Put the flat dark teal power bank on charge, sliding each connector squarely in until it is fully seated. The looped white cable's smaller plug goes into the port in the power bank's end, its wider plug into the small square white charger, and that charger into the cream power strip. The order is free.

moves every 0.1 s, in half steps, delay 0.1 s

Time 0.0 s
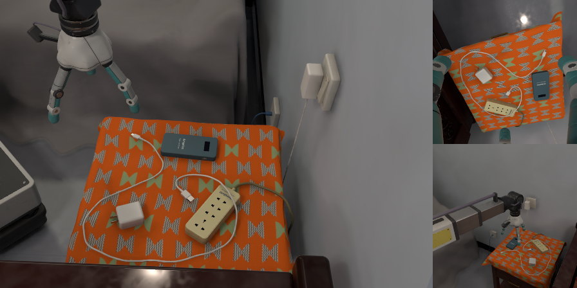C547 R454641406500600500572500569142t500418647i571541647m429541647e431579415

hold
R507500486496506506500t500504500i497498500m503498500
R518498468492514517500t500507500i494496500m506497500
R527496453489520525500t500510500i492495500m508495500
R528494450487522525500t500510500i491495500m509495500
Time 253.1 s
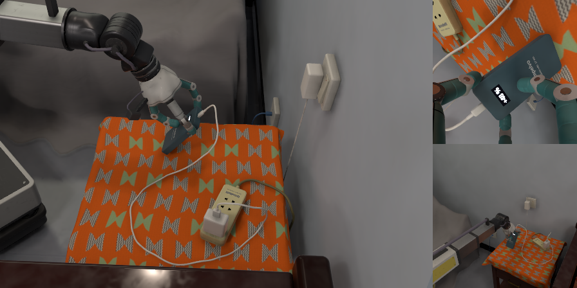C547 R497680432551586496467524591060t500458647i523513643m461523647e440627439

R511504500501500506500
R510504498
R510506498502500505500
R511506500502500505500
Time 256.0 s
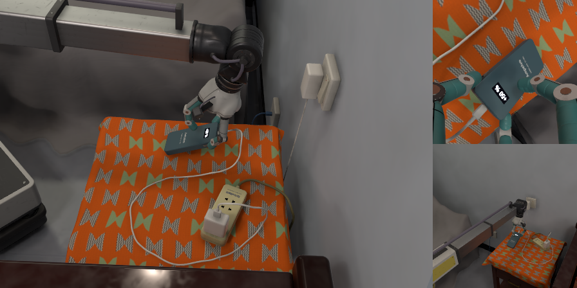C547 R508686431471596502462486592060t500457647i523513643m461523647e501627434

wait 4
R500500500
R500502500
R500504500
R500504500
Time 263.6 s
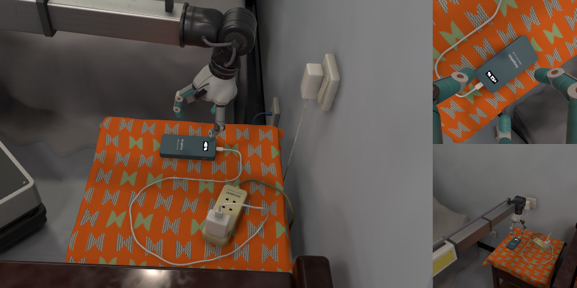C547 R504678432479598502461490592086t500449647i544526646m456526647e492618435

R454504505498500466500
R455500503498500466500
R453496503496500467500
R454492505496500467500
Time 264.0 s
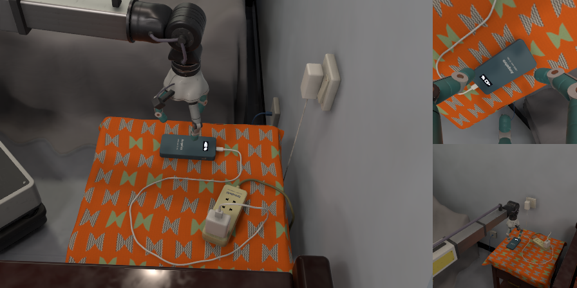C547 R495680432504600501460501592086t500449647i544526646m456526647e468618437

R454486505496500467500
R453482503498500466500
R451480504498500466500
R454478505497500469500
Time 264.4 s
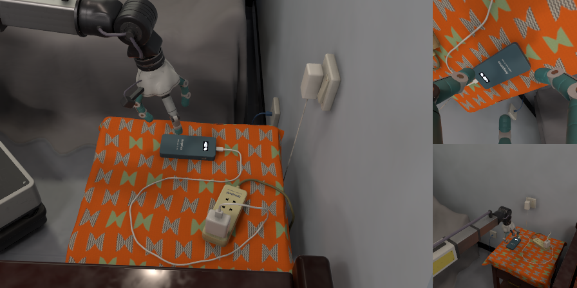C547 R486677433528596498462513592086t500449647i544526646m456526647e445618439

R471484504497500479500
hold
hold
R500500500
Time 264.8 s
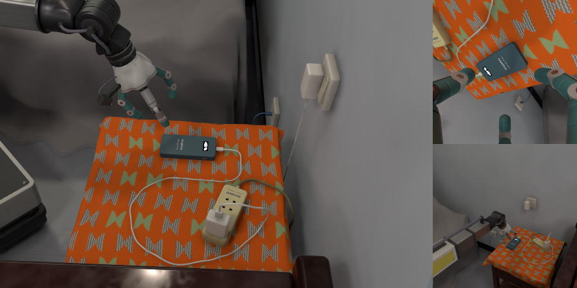C547 R480674434542591497465520591086t500449647i544526646m456526647e430618440

hold
hold
hold
hold
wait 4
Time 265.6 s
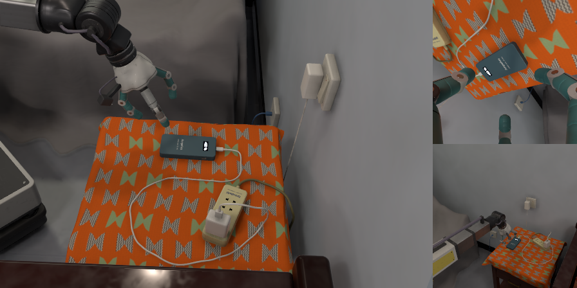C547 R480674434542591497465520591086t500449647i544526646m456526647e430618440

hold
hold
hold
hold
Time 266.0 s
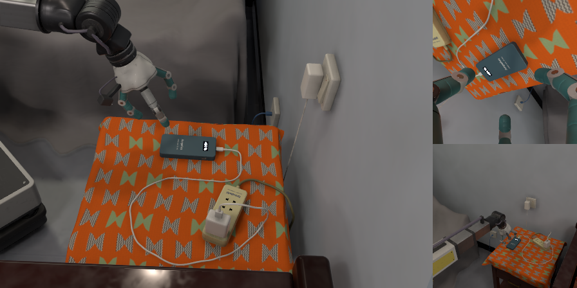C547 R480674434542591497465520591086t500449647i544526646m456526647e430618440

hold
hold
hold
